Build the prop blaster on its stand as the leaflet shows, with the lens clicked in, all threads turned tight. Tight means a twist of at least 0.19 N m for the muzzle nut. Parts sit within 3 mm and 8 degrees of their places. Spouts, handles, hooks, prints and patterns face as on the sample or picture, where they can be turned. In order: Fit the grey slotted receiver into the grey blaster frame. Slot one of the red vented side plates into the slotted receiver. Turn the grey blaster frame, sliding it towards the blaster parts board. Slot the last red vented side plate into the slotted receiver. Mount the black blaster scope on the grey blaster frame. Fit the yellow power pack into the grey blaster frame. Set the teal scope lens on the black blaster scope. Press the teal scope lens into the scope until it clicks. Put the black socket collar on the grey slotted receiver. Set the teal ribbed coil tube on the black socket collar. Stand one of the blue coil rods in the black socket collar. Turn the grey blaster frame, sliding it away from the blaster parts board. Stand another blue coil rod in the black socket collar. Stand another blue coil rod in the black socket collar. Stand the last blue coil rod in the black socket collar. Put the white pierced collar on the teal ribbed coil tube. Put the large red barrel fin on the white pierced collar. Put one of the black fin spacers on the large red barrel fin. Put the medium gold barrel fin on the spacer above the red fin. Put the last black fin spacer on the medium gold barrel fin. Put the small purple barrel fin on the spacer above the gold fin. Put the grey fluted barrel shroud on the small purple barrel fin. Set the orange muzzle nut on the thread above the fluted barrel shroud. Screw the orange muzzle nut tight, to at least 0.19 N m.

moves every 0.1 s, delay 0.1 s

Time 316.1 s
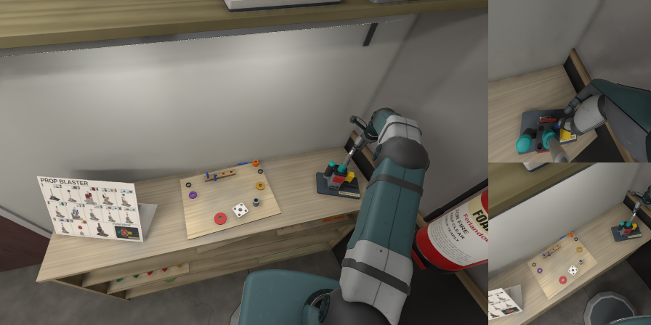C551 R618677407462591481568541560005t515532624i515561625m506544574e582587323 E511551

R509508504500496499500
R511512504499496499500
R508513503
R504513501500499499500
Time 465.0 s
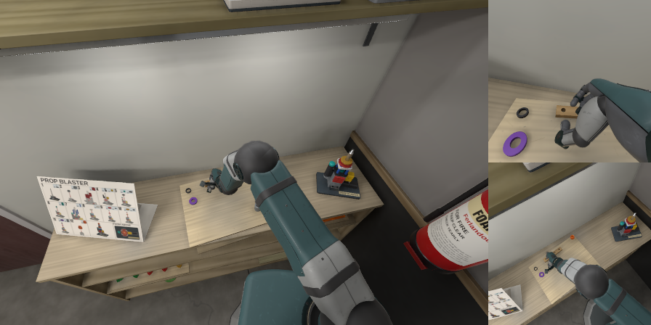C551 R451712387451587501504501600021t517522606i517572608m506544574e503588322 E511551

R447516501501493501500
R455513501501494501500
R468509501501496500500
R480506501500497500500
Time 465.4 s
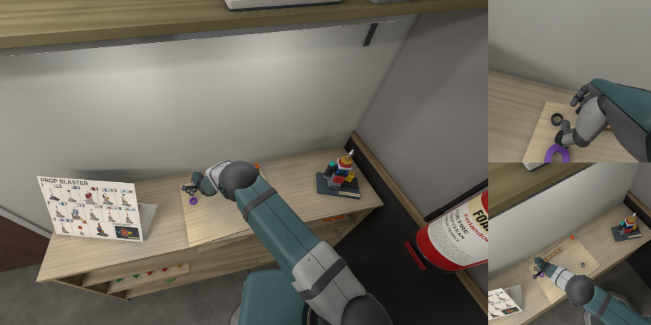C551 R430718387450587497494500600021t517522606i517572608m506544574e493602319 E511551

R490502500
R497500500
hold
hold
hold
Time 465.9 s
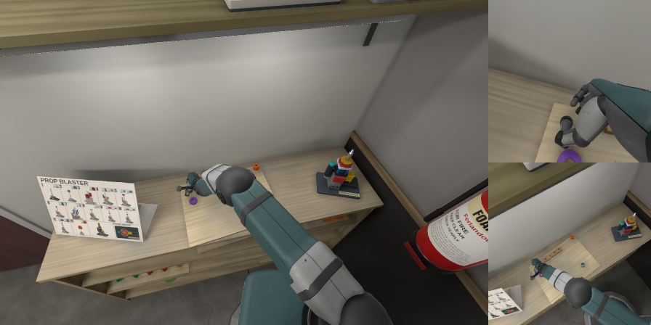C551 R426719387450587496492500600021t517522606i517572608m506544574e491606318 E511551

R500508500
R500516500
R500518500
R501514501
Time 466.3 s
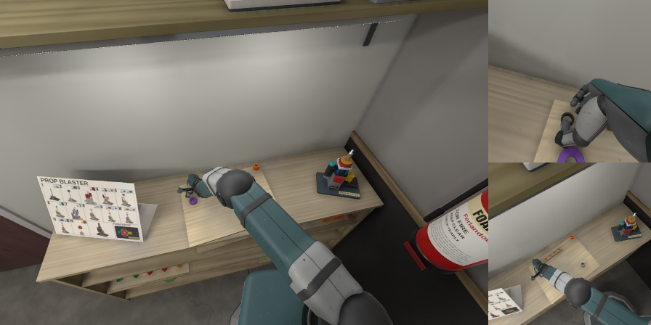C551 R426723387450587496492500600021t517522606i517572608m506544574e491610318 E511551

R501508505
R500503508500501500500
R500502505
hold
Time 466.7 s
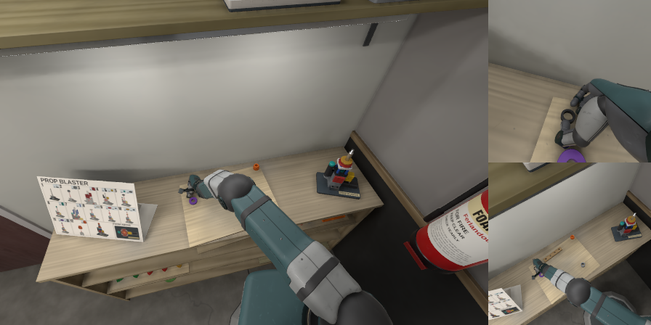C551 R426727390450587496493500600021t517522606i517572608m506544574e492615318 E511551

R501501499
hold
hold
R500500500
hold
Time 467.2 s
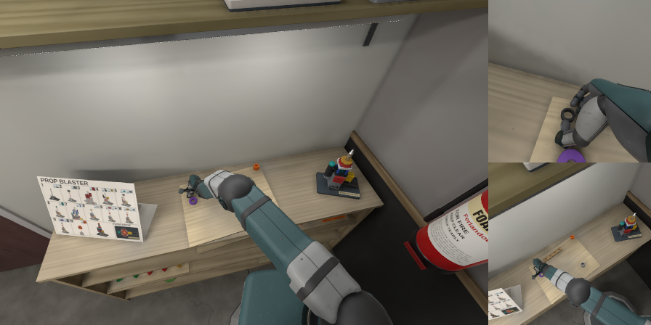C551 R426727390450587496493500600021t517522606i517572608m506544574e492615319 E511551

hold
R500500499
R500500498
R500500498
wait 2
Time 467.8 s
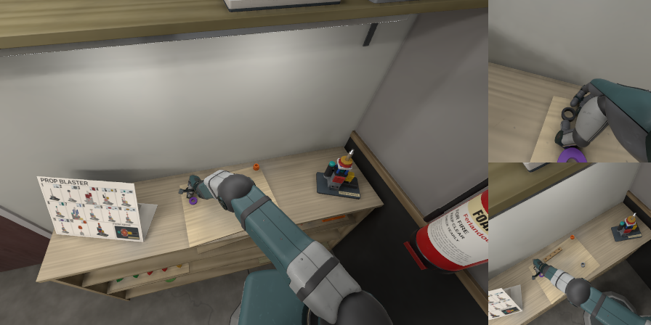C551 R426727389450587496493500600021t517522606i517572607m506544574e492615318 E511551

hold
R500501499
hold
Ri499500500
R500501500500500500500
hold
Rt500505500i500495500
hold
Ri500495500
Rt500502500i500495500
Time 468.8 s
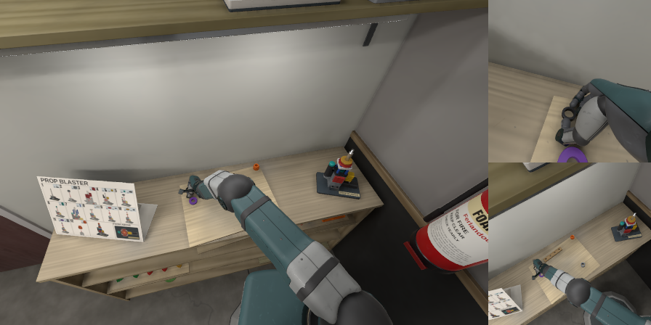C551 R426727389450587496493500600015t517526606i517568607m506544574e491615318 E511551

Rt500502500
Rt500498500i500499500
Rt500500499i501498499m500500498
Rt500502499m500500497
Ri500498499m500500497
Rt500503499i500497499m500500497
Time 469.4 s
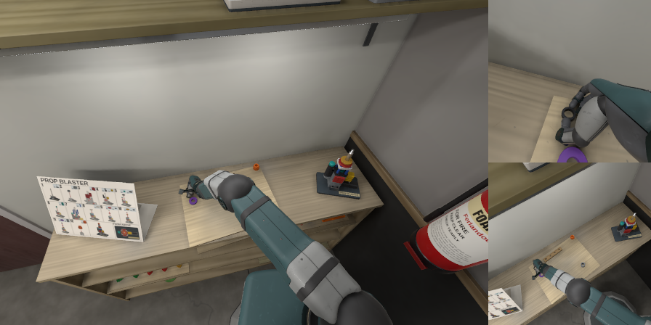C551 R426727389450587496493500600013t517526606i518565607m506544573e491615318 E511551

Rt500501500i500497500m500500497
Rm500500497
Rm500500497
Rt499501499
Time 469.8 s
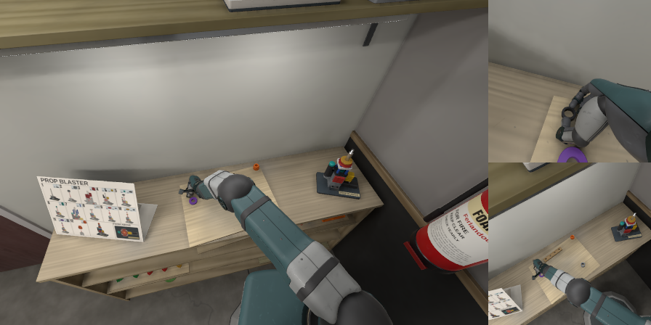C551 R426727389450587496493500600012t518527606i518565608m506544569e491615318 E511551

Rt499502499i500497499
hold
Rt500503499i501496499m500501498
Ri501495498
Rm500501497
R500500500
R501493500
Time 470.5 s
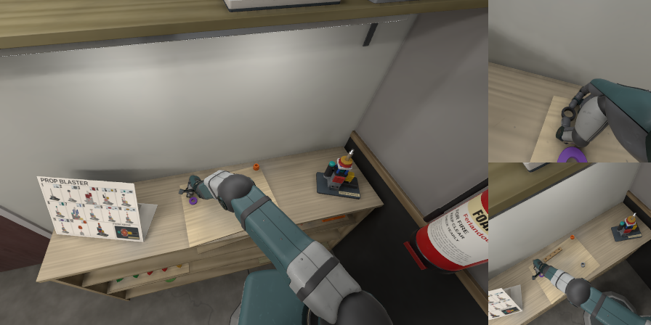C551 R426727389450587496493500600013t518527607i518565608m506545564e491615318 E511551

R503486500i500496499
R513480501501502500500t499501499i500497499m500500501
R526479500500503500500m500499502
R539475501500505500500t499500499m500499503
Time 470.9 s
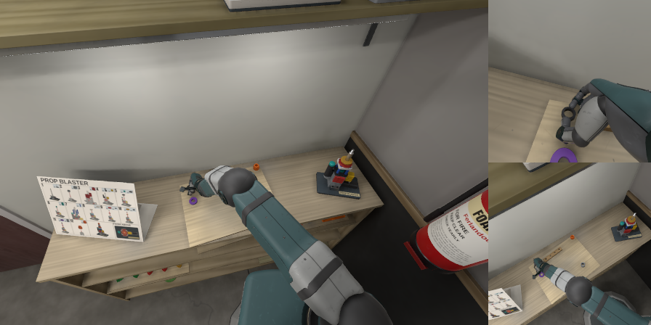C551 R430721389450587497494500600013t518527607i517565608m506545564e492609319 E511551

R550472501500507500500m500499503
R557472501500508500500t500501499
R560473502500509500500t500502499m500501500
R562475503500510500500t500503499i501496498m500501499
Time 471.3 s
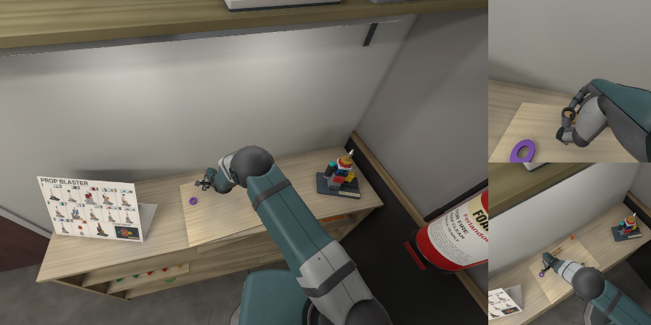C551 R451710390450586503505500600013t517527606i517565608m506544567e500592321 E511551

R563477503500510500500m500501498
R563478503500510500500i501495498m500500497
R563478503500511500500
R564478503499511500500
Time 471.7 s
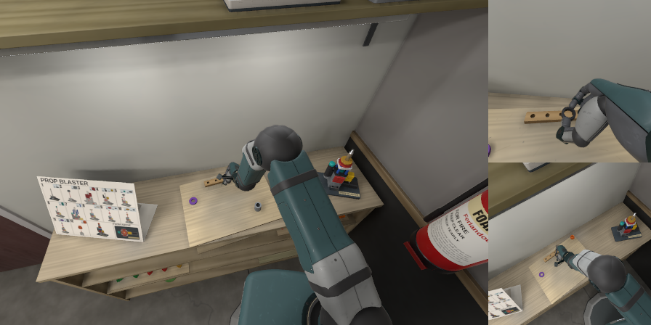C551 R478700391450586511520499598013t518527607i518565608m506545564e513578322 E511551

R564478503499511499500
R564478503500512499500
R564478504500512500500
R564478504500512500500
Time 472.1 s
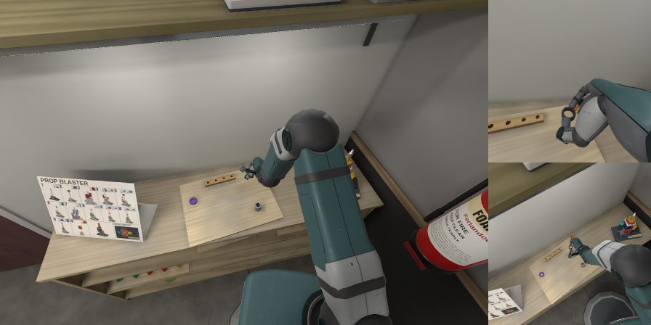C551 R504690392453586519536499593013t518527607i518565608m506545564e527567321 E511551

R564478504500513500500
R564478503500513500500
R564478503499513499500
R565478503499512499500
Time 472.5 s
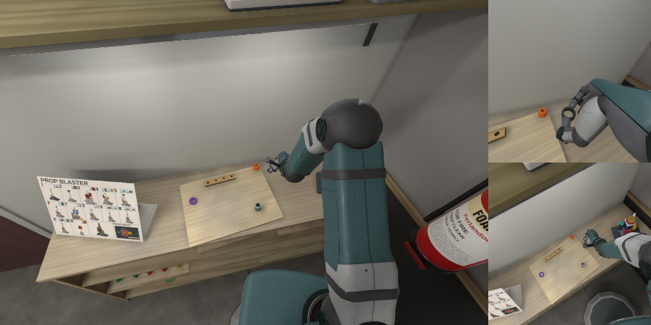C551 R530681393457586527553500585013t518527607i518565608m506545564e540558317 E511551

R565478503500512499500
R565478503500513500500
R564478503500513500500
R564478503500512500500
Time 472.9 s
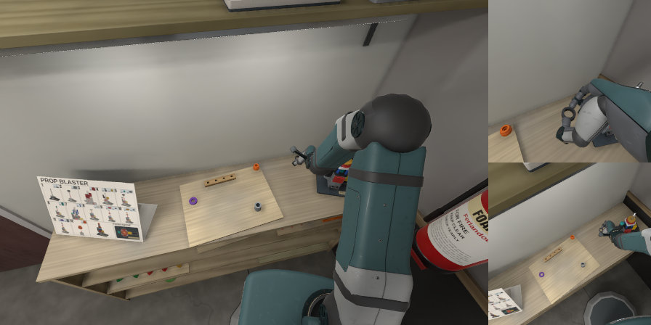C551 R557672395463586534568500574013t518527607i518565608m506545564e552552311 E511551

R564477503500512499500
R564478502500511499500
R564478502500511499500
R561481502500511500500
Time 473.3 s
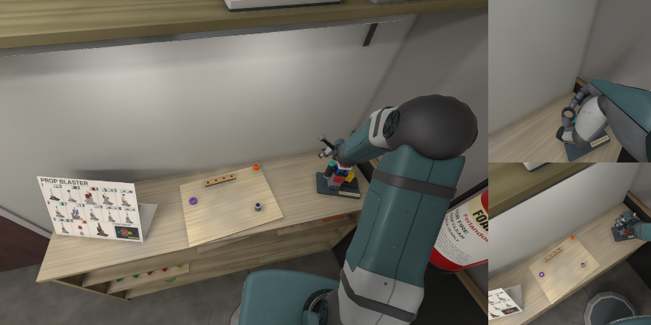C551 R584662396469586540579500561013t518527607i518565608m506545564e561549305 E511551

R557483501500510500500
R546489501500507499500
R534496500500505499500t499501499i500497499
R521505500t499500499m500500502
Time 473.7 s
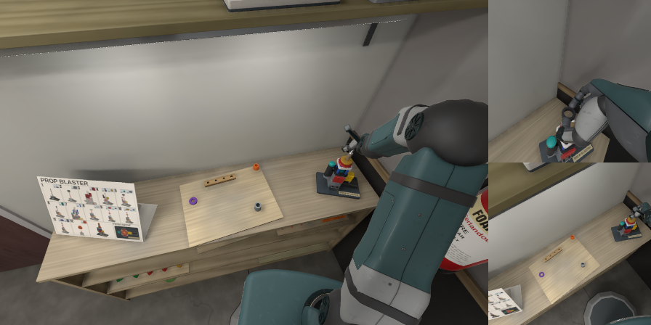C551 R605656397475587543586500551013t518527607i518565608m506545564e568549302 E511551

R512509500501502500500m500500503
R506507499
R502503499m500500502
hold
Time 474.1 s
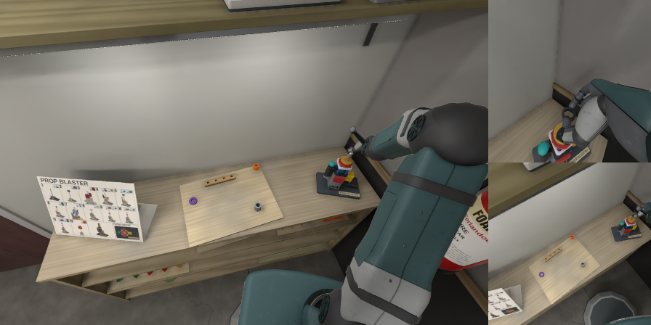C551 R609659397476586544587499549013t517527606i517565608m506544566e571551303 E511551

hold
hold
R501504500501500500500
R501509501501501500500
R500512501
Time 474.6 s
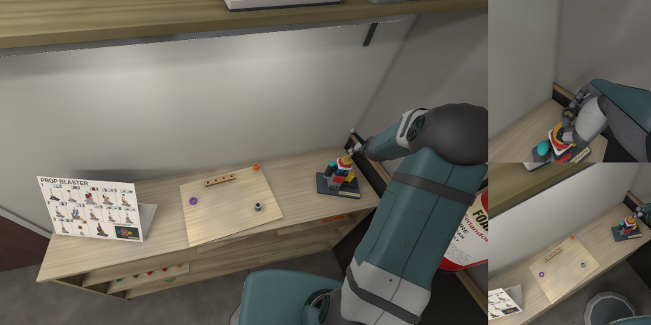C551 R610660397476586545587499549013t517527606i517565608m506544567e571551304 E511551

R500513500
R500518500
R500522500
R500527500
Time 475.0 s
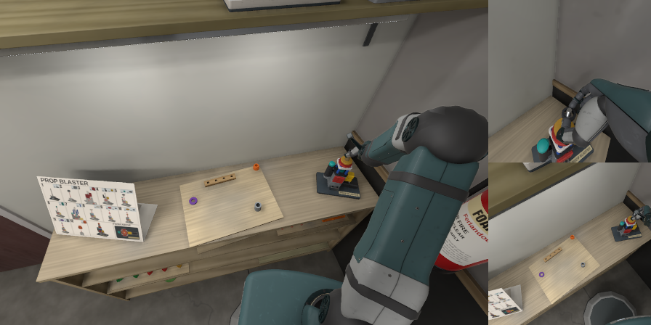C551 R610667398476586545588499548013t517527606i517565608m506544567e572555307 E511551

R500527500
R500521500
R500513499
R500506499
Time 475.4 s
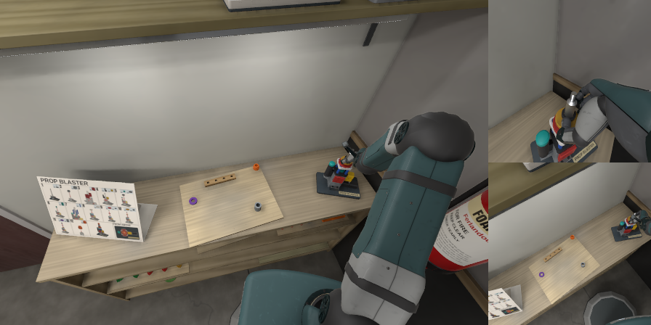C551 R609677397476586545588499548013t517527606i517565608m506544567e575561311 E511551

hold
hold
hold
hold
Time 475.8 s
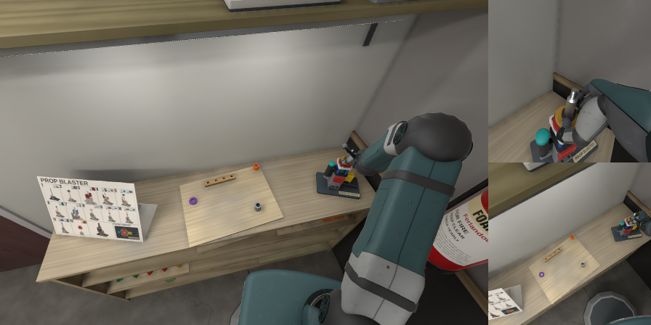C551 R609677397476586545588499548013t517527606i517565608m506544567e575562312 E511551

Ri500499499
Ri500499500
Rt500498500i500502500
Rt499495500i499504500
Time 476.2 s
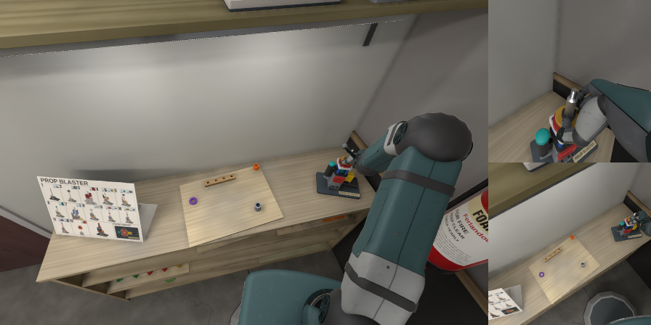C551 R609677397476586545588499548013t517527606i517565608m506544567e575562312 E511551

Rt499494501i499505500
Rt500498500i500505500m500500502
Rm500499504
Rm500499505
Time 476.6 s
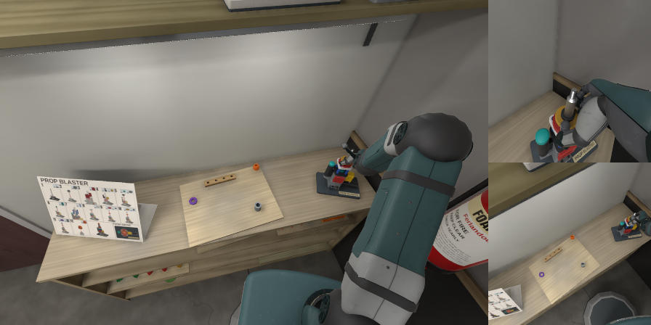C551 R609677397476586545588499548021t516522606i517571608m506544568e575562312 E511551

R500497497m500500504
R500491492m500500503
R500487487500501500500
R500487484500502500500
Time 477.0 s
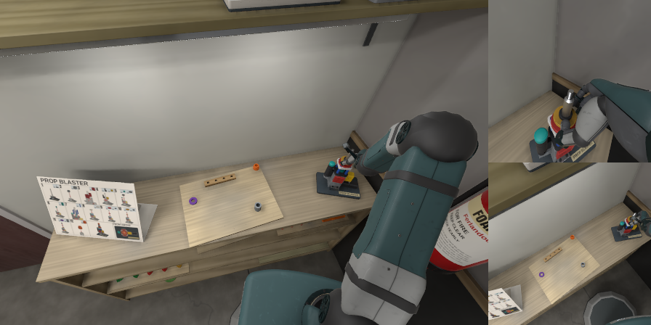C551 R609675395476586546588499548021t517522606i517572608m506544573e575560311 E511551

R500491487
R500496494
hold
hold
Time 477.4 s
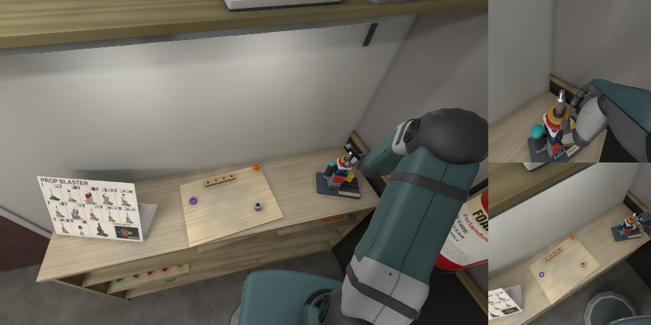C551 R610672391477586546588499547020t517522606i517572608m506543574e574556307 E511551

hold
hold
R494502495t499494501i499506500
R486506490500499500500
R473510484500497500500i499504499
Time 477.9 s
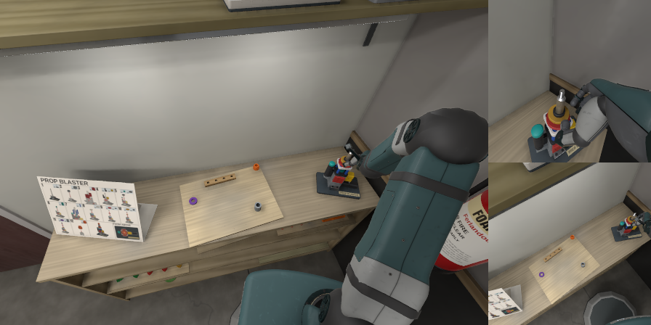C551 R609672390477586546588499547023t516521606i517574608m506543574e574556307 E511551

R462513480500495500500t500498500
R450516481500492500500
R442518484500490500500
R438519489499489500500
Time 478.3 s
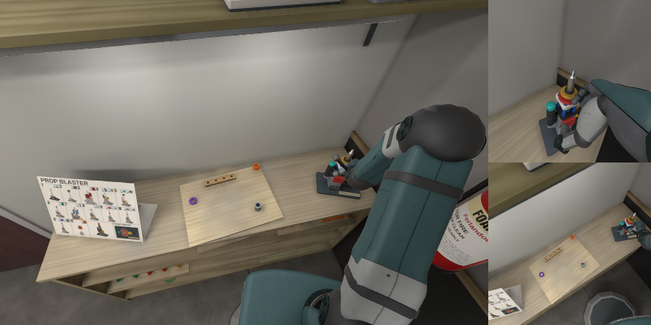C551 R594677383474586544585499553029t516516607i516577607m506543574e569555308 E511551

R436518493499488500500
R435517497500487500500
R435516498500486500500
R434516499499486501500
